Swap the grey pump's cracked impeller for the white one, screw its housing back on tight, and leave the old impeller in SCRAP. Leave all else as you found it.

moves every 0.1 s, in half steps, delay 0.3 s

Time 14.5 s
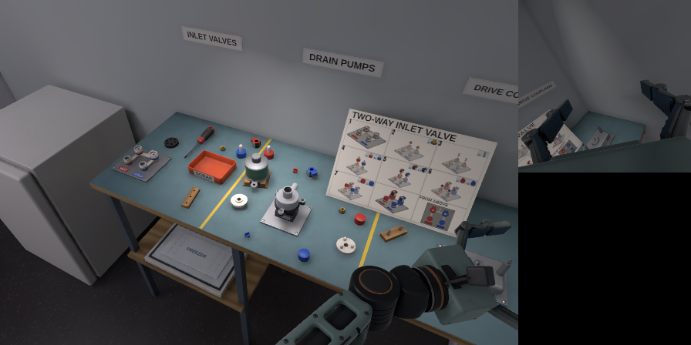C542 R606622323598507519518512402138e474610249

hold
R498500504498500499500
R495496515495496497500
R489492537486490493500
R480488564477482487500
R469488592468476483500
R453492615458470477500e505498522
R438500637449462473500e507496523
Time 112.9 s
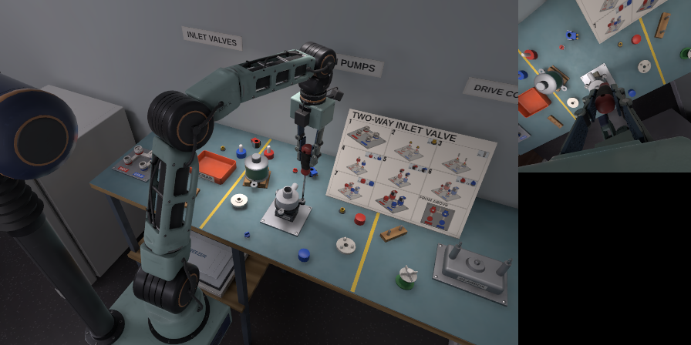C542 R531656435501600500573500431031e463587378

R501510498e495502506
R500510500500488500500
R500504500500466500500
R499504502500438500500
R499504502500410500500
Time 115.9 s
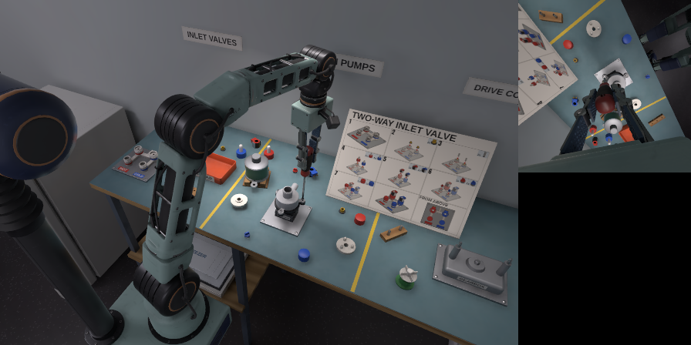C542 R531657433500600499437500423031e468587373

R500506500500478500500
R502506501500494500500
hold
hold
R500492500
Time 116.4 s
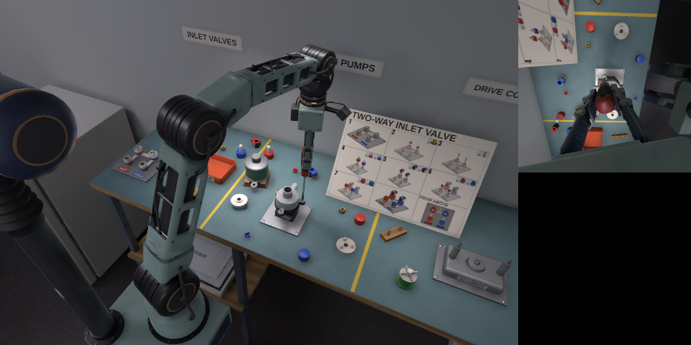C542 R531658434501600499482499402031e469587372

R500480500500502500500
R500472500500522500500
R499474497500546500500
R496480494500574500500
R490482489500596500500
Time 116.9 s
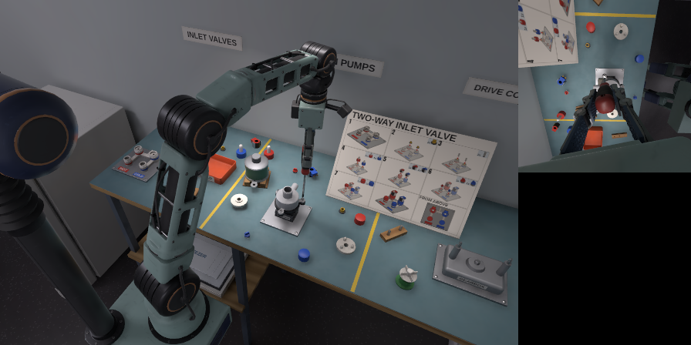C542 R531655434501600499479499402031e469587372

R484486483500606500500
R481490480500608500500
R475494474500606500500
R466498470500608500500
R459498474500606500500
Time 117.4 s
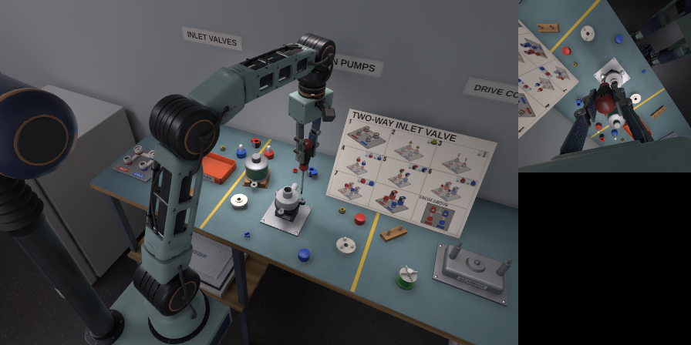C542 R529650431500600500416500446031e466586371

R459498478499610502500
R460500483499610502500
R462500486499608502500
R467500491500608500500
R474502494500610500500
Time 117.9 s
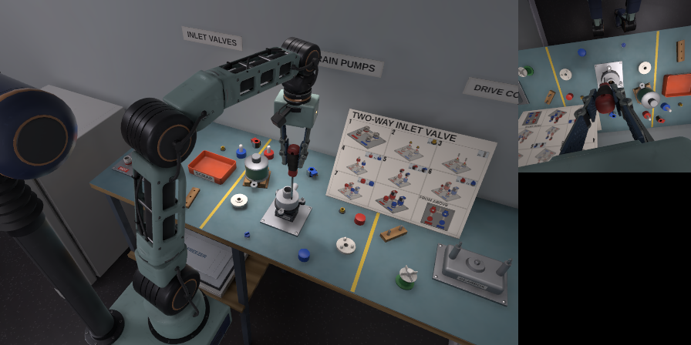C542 R519650425500600500410500543031e458582363

R485508499499610502500
R495518502499606502500
R499522502500608500500
R499522502500604500500
R501520503500586500500
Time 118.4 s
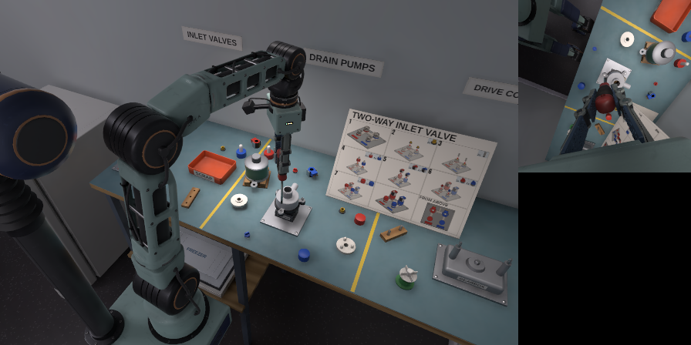C542 R512651423500600500488500599031e454581357

R501520503500564500500
R502512501501532498500
hold
R500500500500502500500
R500500500
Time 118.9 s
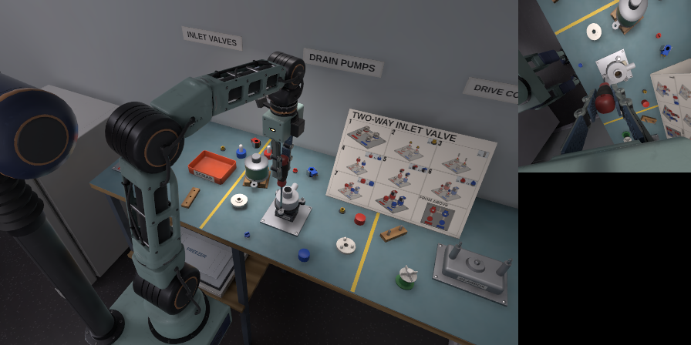C542 R512657424500600501560500580031e454581358

hold
hold
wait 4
Re505500494
hold
R501498498
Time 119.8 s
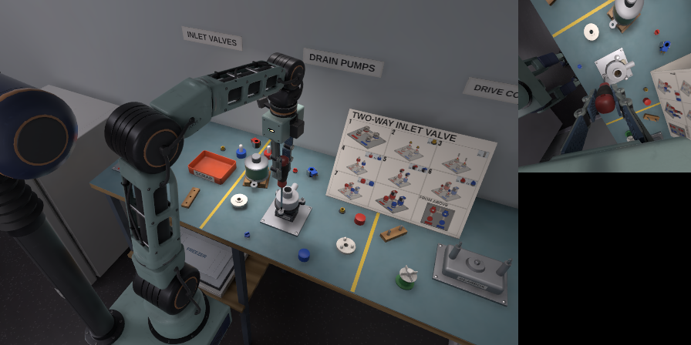C542 R512657423500600501562499579031e454581358

hold
hold
Re508500493
hold
hold
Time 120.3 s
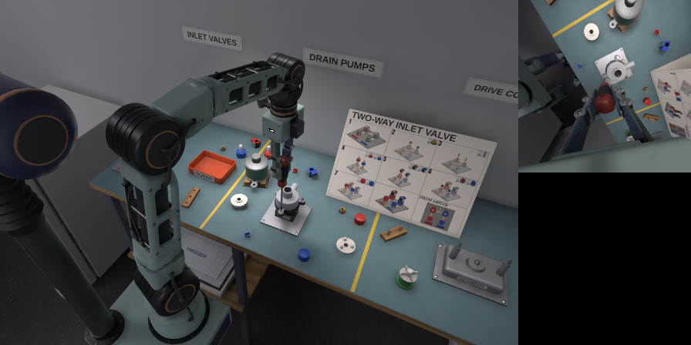C542 R512657423501600501562499579031e454581357

hold
Re507500495
hold
hold
Re508502493
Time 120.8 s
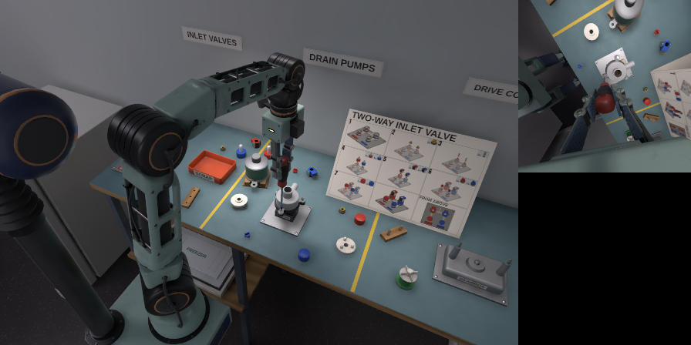C542 R512657423501600501562499579031e455581356

hold
Re511500490
R497498501502500501500
R497500501
R496502503
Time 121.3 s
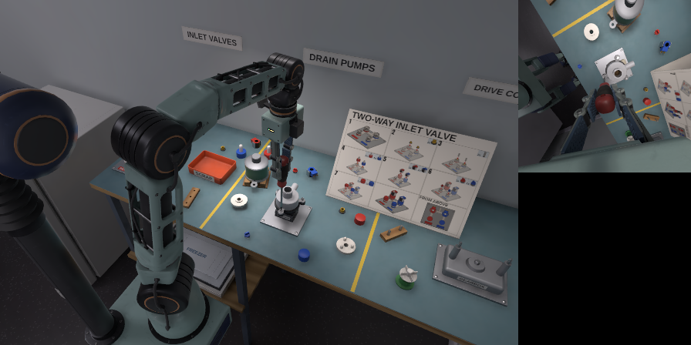C542 R513657423501600500562499578031e457582355

R500506500
R501508498
R501512498
R500508500500484500500
R500504500500462500500
